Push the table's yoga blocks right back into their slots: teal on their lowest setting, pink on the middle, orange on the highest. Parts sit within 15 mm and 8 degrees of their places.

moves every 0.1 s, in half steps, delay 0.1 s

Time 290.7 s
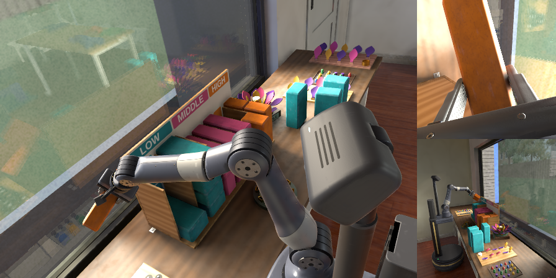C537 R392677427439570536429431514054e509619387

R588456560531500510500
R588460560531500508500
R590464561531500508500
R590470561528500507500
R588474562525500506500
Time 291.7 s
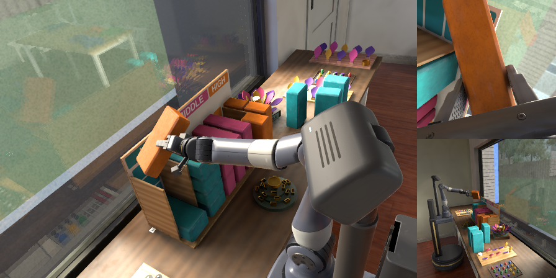C537 R440660460430532564439426472054e546613377

R591488558520500497500
R587490553518500496500
R589494553515500495500
R593498551516500492500
R596502552516498490500
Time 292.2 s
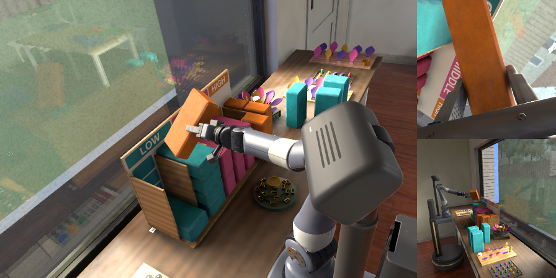C537 R467658477430522568437435457054e547614369

R595508551514498491500
R595516551511498490500
R594520549510496488500
R594526547510494486500
R593534545510494486500
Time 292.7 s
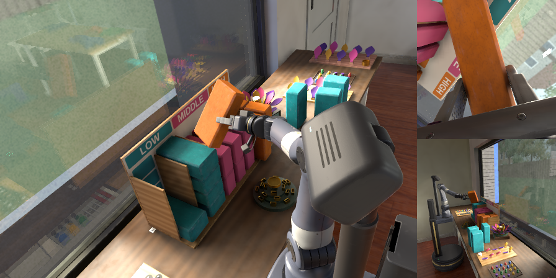C537 R494662490430521568433449447054e541613376

R590540544508494487500
R589546540505494485500
R586550539507492485500
R584552538508490487500
R584560538505490485500
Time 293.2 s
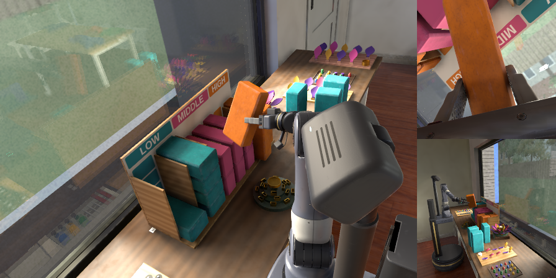C537 R519675501428527564431463438054e546615397

R578562538505492485500
R574568539507490485500
R569570539505490485500
R566572540506490487500
R560574542508490487500
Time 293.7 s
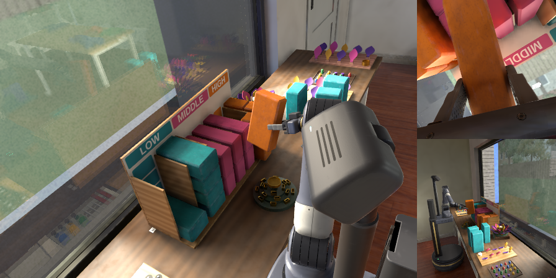C537 R538692511427534559433475430054e556621415

R557580545508490487500
R551582545508490487500
R546584549509490488500
R540582551509490488500
R536582553509490488500
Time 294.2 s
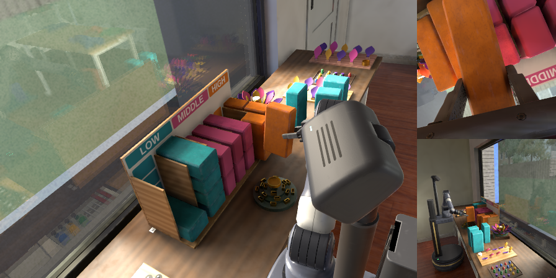C537 R554716526425540553439489421054e571641439

R533582550509490488500
R524568542507494491500
R514542527507496495500
R507520512
R503506503502500499500
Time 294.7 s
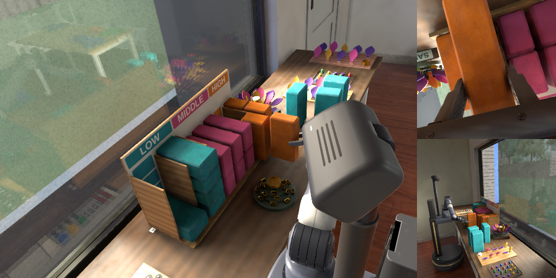C537 R561734537424542550445499417054e577657449

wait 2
R497496499
hold
R495496498
R494496496
hold
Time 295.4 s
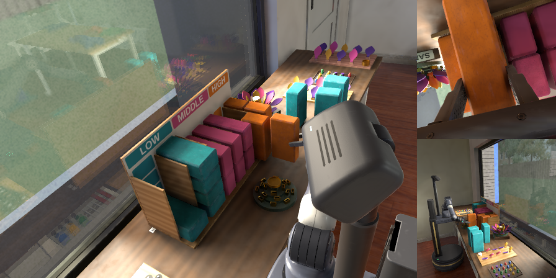C537 R561735538425542550445500417054e577656449

R497498497
hold
hold
R489506506
R477516513502500499500
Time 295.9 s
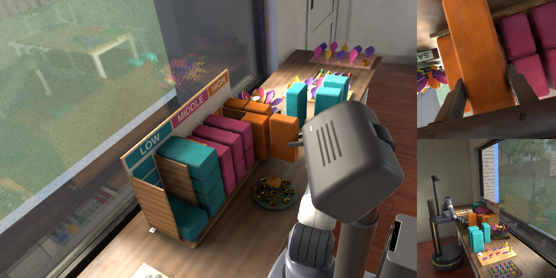C537 R561735537425542550445500417054e576656449

R466522519
R465518521
R458512526
R455504529
R451502529
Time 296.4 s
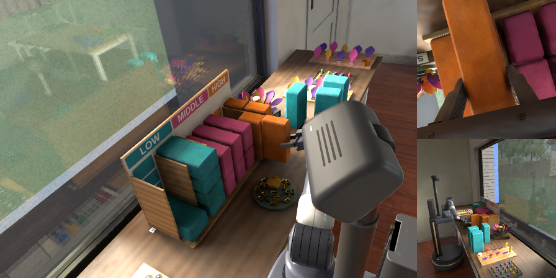C537 R551739544425542550445500417054e572660454

R450500531
R450500533
R450500533
R451500530
R453500528
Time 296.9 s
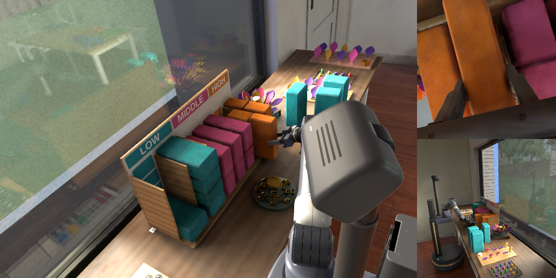C537 R537740553425542550445500417054e565664458

R461500523
R470502517
R481506511
R491508503502500499531
R497504499
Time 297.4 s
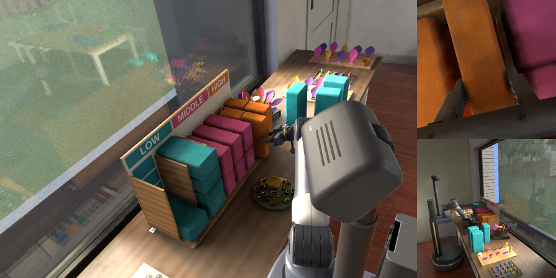C537 R529742559425542550445501417055e559668462

R499500498
hold
hold
hold
R501500496
